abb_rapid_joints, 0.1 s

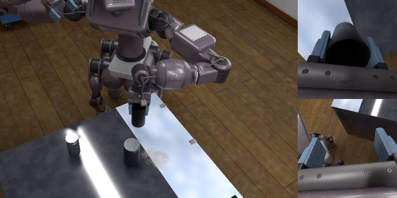R joints 61 95 44 144 -50 66 12, 470 -180 390, 26 77 -58, 94 -33 -1, 94. L joints 106 81 -52 124 72 -91 -101, 717 231 132, 31 6 -95, 20 -98 0, 59. Torso joints 28. Camera 1613 440 1171, -68 -13 -72, -24 97 5
T_ROB_R: MoveAbsJ [61.1,95.0,43.5,143.8,-50.3,66.1,12.5], vmax, fine, tool0;
T_ROB_R: g_MoveTo 94.0;
T_ROB_L: MoveAbsJ [106.2,81.4,-52.4,123.6,72.1,-91.3,-101.2], vmax, fine, tool0;
T_ROB_L: g_MoveTo 59.1;
Set_torso [27.9];

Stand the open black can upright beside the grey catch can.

T_ROB_R: MoveAbsJ [60.8,94.7,43.2,143.8,-50.6,66.0,12.3], vmax, fine, tool0;
T_ROB_L: MoveAbsJ [110.1,73.8,-55.0,112.8,69.4,-94.6,-98.1], vmax, fine, tool0;
T_ROB_L: g_MoveTo 48.9;
Set_torso [29.2];
